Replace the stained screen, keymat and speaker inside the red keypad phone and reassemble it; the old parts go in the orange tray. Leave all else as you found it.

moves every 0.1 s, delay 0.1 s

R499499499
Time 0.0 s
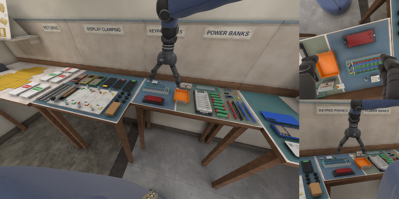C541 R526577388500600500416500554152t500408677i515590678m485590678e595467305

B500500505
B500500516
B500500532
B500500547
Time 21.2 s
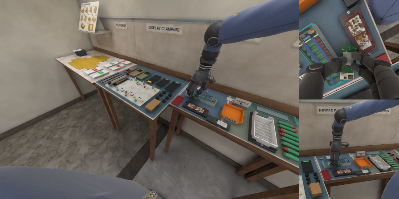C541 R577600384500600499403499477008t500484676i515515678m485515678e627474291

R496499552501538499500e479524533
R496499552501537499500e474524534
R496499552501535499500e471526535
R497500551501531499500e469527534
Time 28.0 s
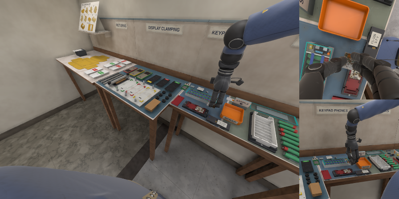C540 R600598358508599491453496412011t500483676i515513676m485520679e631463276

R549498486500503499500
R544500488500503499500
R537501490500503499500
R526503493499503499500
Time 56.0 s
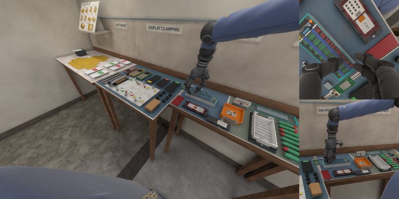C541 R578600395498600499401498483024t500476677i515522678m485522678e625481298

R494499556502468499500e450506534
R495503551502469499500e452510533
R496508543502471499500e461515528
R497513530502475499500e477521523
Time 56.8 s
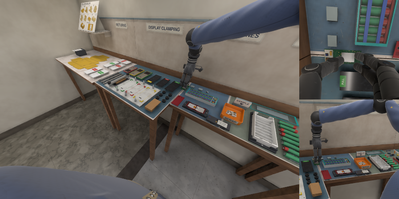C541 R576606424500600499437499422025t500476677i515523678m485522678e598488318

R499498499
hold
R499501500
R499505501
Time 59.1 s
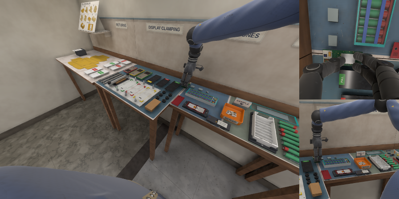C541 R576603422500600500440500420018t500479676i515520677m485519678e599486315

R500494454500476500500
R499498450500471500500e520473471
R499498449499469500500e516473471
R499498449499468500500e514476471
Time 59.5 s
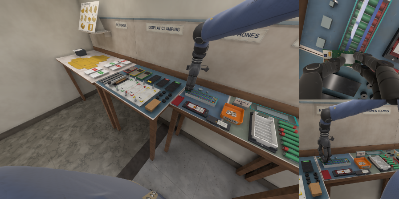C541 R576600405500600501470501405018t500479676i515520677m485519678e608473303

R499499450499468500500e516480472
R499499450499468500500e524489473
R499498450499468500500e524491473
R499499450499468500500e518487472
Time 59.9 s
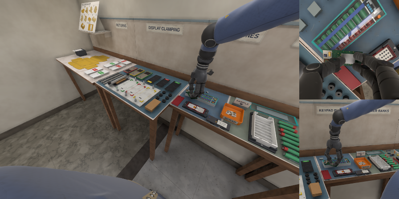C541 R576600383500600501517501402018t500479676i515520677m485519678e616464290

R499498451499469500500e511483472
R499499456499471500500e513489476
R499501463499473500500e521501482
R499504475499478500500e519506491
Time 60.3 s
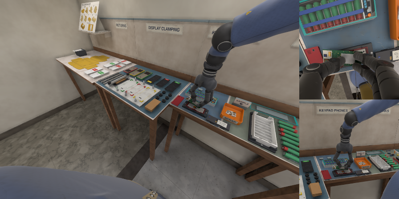C540 R576600363500600501559500419018t500479676i515520677m485519678e622457278

R500507486499484500500e509505498
R498504494499491500500e502502501
Re501502501
hold
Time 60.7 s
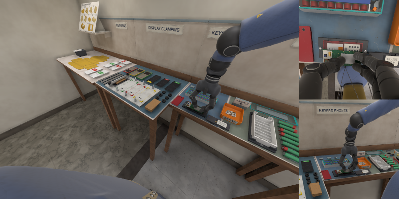C540 R576602355500600500577500436018t500479676i515520677m485519678e626459275

R499499500
hold
R501501503
R504502507
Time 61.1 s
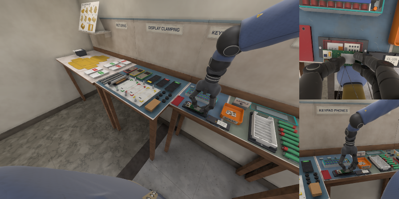C540 R576602355500600500578500437018t500479676i515520677m485519678e626459275

R505502508
R505502508
R504502506
R502502504
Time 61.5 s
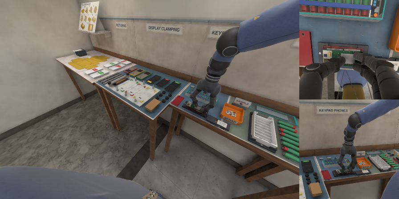C540 R578604359500600500578500437018t500479676i515520677m485519678e627460276

R500502502
R499503501
R499503500
R499503499500501500500
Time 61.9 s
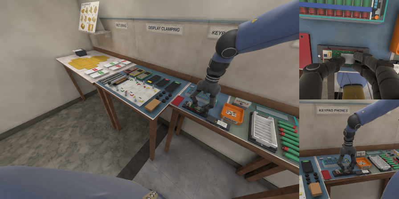C540 R579605360500600500578500437018t500479676i515520677m485519678e627461278

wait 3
R499499500t500505498i500496499m500496499
R499498500t500502500i500499500m500499500
Rt500498500i500502500m500502500
Rt500496501i500504501m500504501
hold
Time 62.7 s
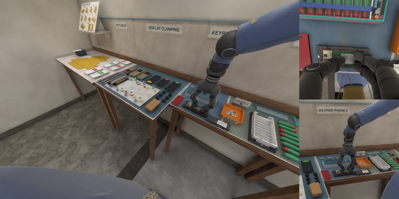C540 R579606360500600500577500436019t500479676i515520678m485520678e627462278

hold
Ri500501500m500501500
hold
R498498500
R498492500
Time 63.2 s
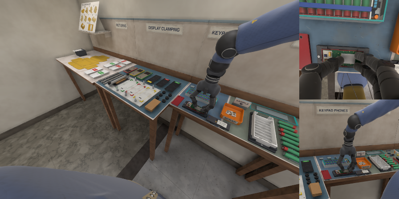C540 R579606360500600500577500436025t500476677i515523678m485523678e627462278

R499486499e497493494
R499483499
R499484500
R499490500
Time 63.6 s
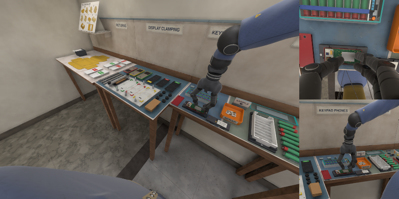C540 R579601360500600500577500436025t500476677i515523678m485523678e626459275

R499496500
hold
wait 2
Rt500490503i500510503m500510503
Rt500469507i500531506m500531506
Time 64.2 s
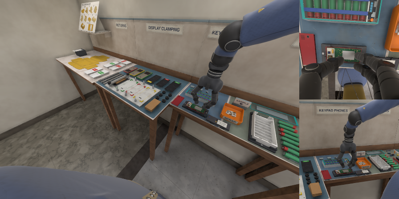C540 R579599360500600500577500436025t500476677i515523678m485523678e626458274

Rt500450504i500547503m500548503
Rt500445497i500556497m500556497
Rm500540494
Rt500479494i500523495m500523495
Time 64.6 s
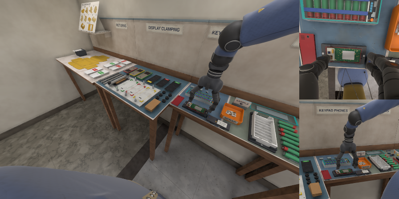C540 R579599360500600500577500436117t500429683i515568683m485568683e626458274

Rm500508497
hold
Rt500503499i500497499m500496499
R498499500500502500500t500512500i500489500m500488500
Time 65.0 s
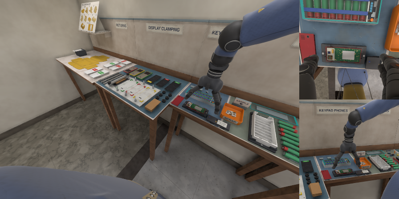C540 R579599360500600500577500436152t500408677i515590679m485590678e626458274

R497499501500504500500t500512500i500489500m500488500
R495500502500506500500t500511500i500489500m500489500
R494501502500507500500t500507500i500490500m500489500
R492501502500508500500t500506500i500490500m500489500
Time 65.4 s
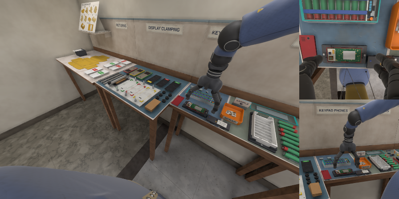C540 R578599360500600500574500432133t500421677i515578679m485577678e626459275

R491501503500509500500t500505500i500490500m500489500
R491501503500510500500t500506500i500490500m500489500
R492501503500510500500t500507500i500490500m500489500
R492501503500509500500t500508500i500490500m500489500
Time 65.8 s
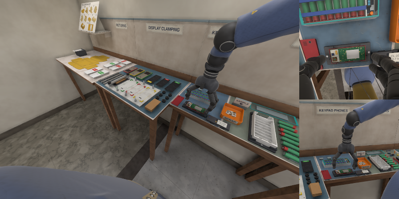C540 R575600361500600500564500423113t500429677i515565679m485564678e626461278

R491501504500509499500t500508500i500489500m500489500e496503508
R491501503500510499500t500508500i500489500m500488498e496503508
R490501503500510500500t500509500i500489498m500488493e498505507
R491502503500509500500t500509499i500489491m500488487
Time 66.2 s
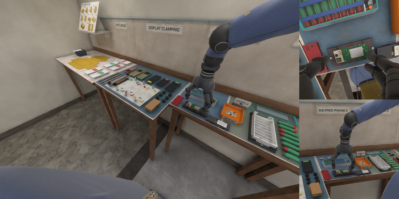C540 R572601363500600500552500415091t500438677i515553679m485550678e624462281

R492502503500509500500t500509499i500488486m500488484
R492502503500510500500t500509498i500488484m500489488
R491502503501510500500t500512491i500489489m500489494
R491502503501509500500t500512487i500489495m500490499
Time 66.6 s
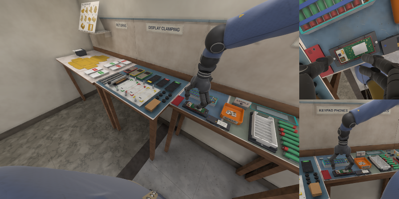C540 R569602364500600500539500408064t500449676i515537665m485533662e624464283

R492503503500509500500t500512485i500490499m500489500
R492504503500510500500t500511490i500489500m500495500
R492504503500510500500t500509495i500495500m500495500
R493504502500510500500t500507499i500495500
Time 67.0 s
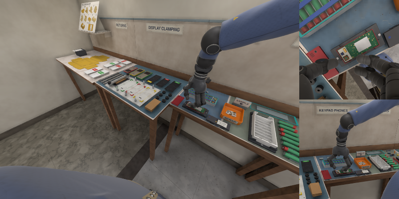C541 R566604366500600500526500403036t500465660i515524660m485522660e624466286

R494504502500509500500t500505500
R495505502500508500500t500505500
R496505501500508500500t500507500e498505506
R497503500500507499500e499503505
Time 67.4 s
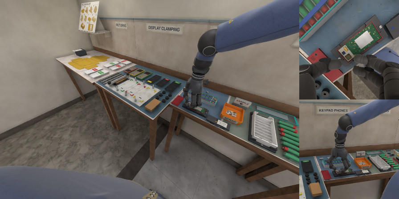C541 R564606367500600500513500401024t500473659i515520660m485520660e624469289

R498501500500505499500t500501499i500499499m500499499
Rt500501498i500498499m500498499
R499500500500501500500t500501500i500501500m500500499
Ri500501500m500501500
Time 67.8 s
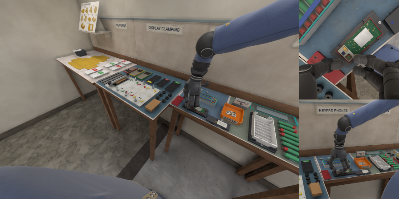C541 R563607367500600500505500400019t500477658i515519660m485519660e623470290

hold
R499500499t500501500
R499502500
R500504500
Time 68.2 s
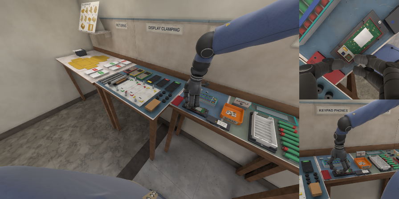C541 R563608367500600500505500400019t500479659i515520660m485520660e624470290

R500504500
R499504500
R499503500
R499502500
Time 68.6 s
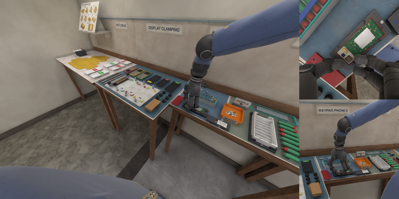C541 R564610367500600500505500400018t500479659i515520660m485520660e624472291

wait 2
Rt500505500i500496500m500496500
hold
Ri500496500m500496500
Rt500503500i500496500m500496500
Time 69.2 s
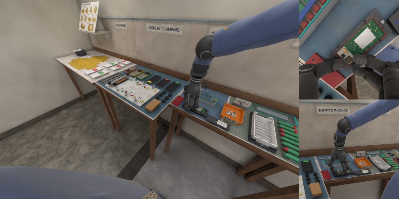C541 R564610367500600500505500400012t500482658i515517660m485517660e624472292

Rt500503500i500496500m500496500
Rt500503500i500496500m500496500
R498500499t500499500i500501500m500496500
Rm500496501
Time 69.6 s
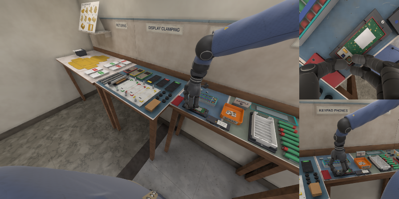C541 R564610367500600500505500400006t500484659i515514660m485512660e624472292

Rm500496501
Rt500501500i500500501m500501500
Rt500503499i500498500m500500499
Rt500504498i500497499m500499498
Rm500498499
Ri500497499
hold
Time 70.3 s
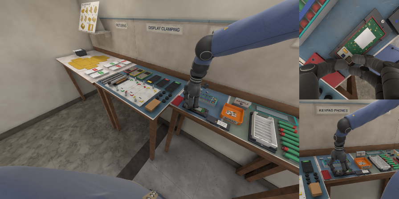C541 R563610367500600500505500400004t500485658i515515660m485508659e624472292

hold
R499498500
R499496500
R499493499
R500491499
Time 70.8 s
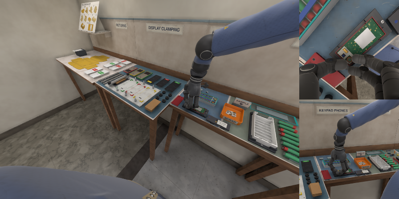C541 R563610367500600500505500400004t500485658i515515660m485508659e624472291

R503487498500502500500
R509484497500504500500e505493489
R521485494500506500500t500503499i500495498e512493483
R532489491500507500500e520497479
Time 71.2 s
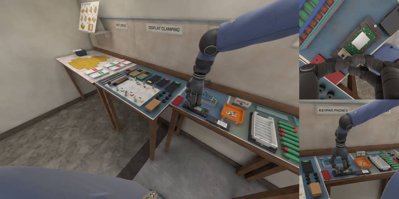C541 R567604366500600500501500400004t500485658i515515660m485508659e625469288

R541494489500508500500e526502477
R546498488500509500500e528504475
R547499487500510500500e527504475
R547499486500510499500e526504475
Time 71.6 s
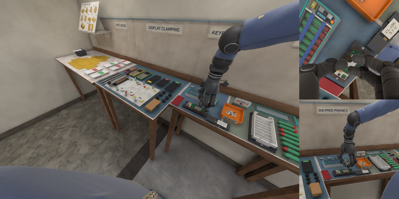C540 R585603362500600500488500401004t500485658i515515661m485508659e635468277

R547498486500510499500e524505475
R547499487500510499500e525509475
R548499487499510499500e533520476
R546499487499509500500e532521477
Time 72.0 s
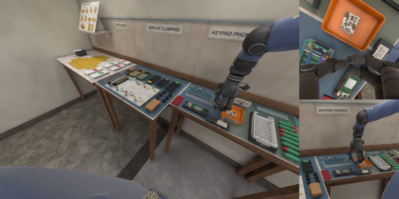C540 R605602356500600501474501404004t500485658i515515661m485508659e646470266

R541500488500508500500
R534501490500508499500e521516483
R523503493500507499500e518520491
R514505496500505499500e514519496
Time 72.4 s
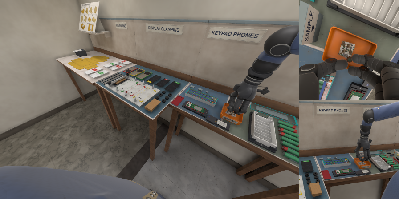C540 R622603351499600500462500408004t500485658i515515661m485508659e658478256

R506503498e508511499
R501500499500501499500
hold
hold
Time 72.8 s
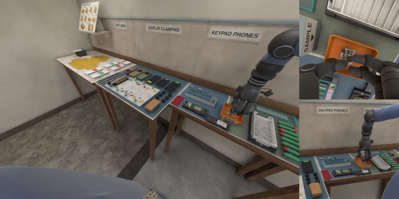C540 R625605350500600500459500409004t500485658i515515661m485508659e662482254

R498503500
R498507500499500500500
R498511500t500503499i500494497m500499500
R498512500
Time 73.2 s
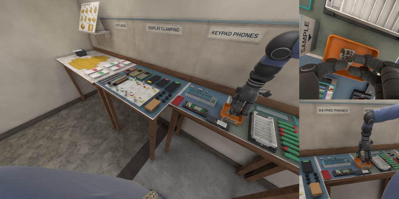C540 R625607350500600500459500409004t500485658i515515661m485508659e662483255

R499510500500499499500
R499507499
R498504499
Rt500503499i500496498
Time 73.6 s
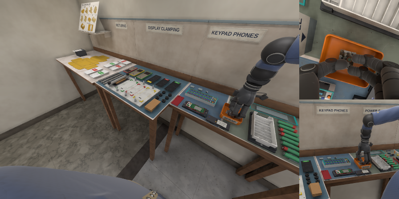C540 R625612350501600499459500409004t500485659i515515660m485507659e662485257

R499499500t500501500i500498499
Rt500499500i500501500m500501500
R499499500t500497500i500502500m500503500
Rt500496500i500504500m500504500
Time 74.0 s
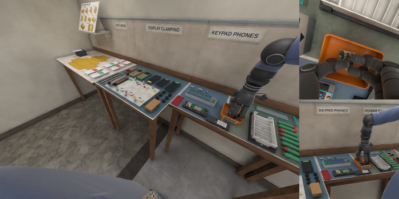C540 R625612350501600499459500409004t500485659i515515660m485508659e662486257

Rt500497500i500502500m500507501
Rm500506501
Rt500500499m500505501
hold
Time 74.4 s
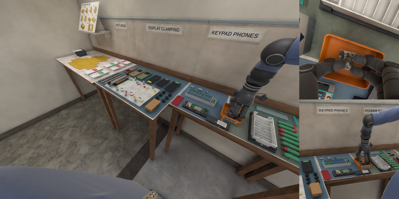C540 R625612350501600499459500409012t500481659i515517661m485514659e662486257

hold
hold
R499493500
R499486500
R499480500
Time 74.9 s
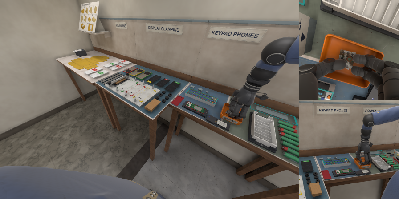C540 R625610350501600500459500409013t500482658i515517661m485516660e662486257

R498479502t500497500i500502499m500504500
R497486514499494499500e488491512
R495494528499487498500t500498500i500502500m500503500e481493527
R494498540499481497500e474495538
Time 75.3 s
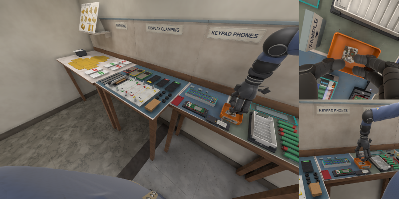C540 R624604355501600499465500406017t500479658i515519660m485519660e659482258

R493499545500477496500e470495541
R493498547500473495500
R493498546501470494500
R493498547502468494500e478509535
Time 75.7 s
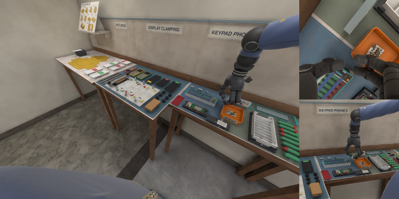C541 R622604374507600499500499400018t500479658i515519660m485519660e647478274

R493499546502468494500e482513532
R494500547503469495500e479508529
R493499546504469495500e482508525
R493501541504471495500e493516520
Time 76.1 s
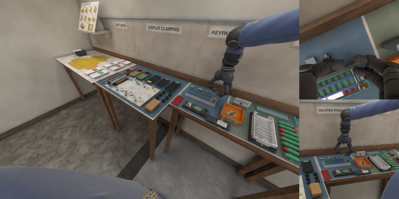C541 R620604394513599506545500411018t500479658i515519660m485519660e636480287

R495504533504474496500e497515515
R498507522504479497500
R498508511503484497500
R498505503502491499500
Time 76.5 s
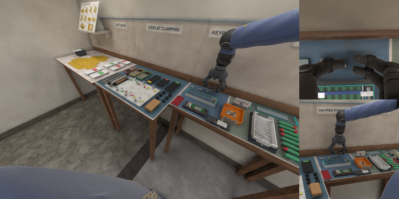C541 R619607406514598515573500432018t500479658i515519660m485519660e633484294

hold
R499499500501499500500
hold
hold
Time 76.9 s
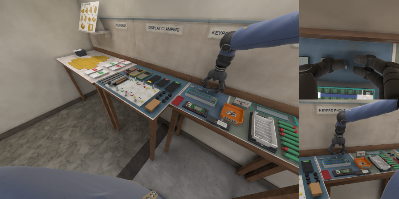C541 R619608407514598517577500436018t500479658i515519660m485519660e634485294

hold
R500500498
R501502497
R502503497
R502503498
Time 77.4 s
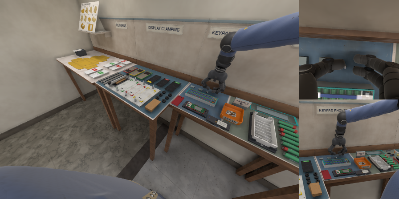C541 R619609407514598517577500436018t500479658i515519660m485519660e634485293

R502504498
R501504498
R500504499501501499500
R498503498
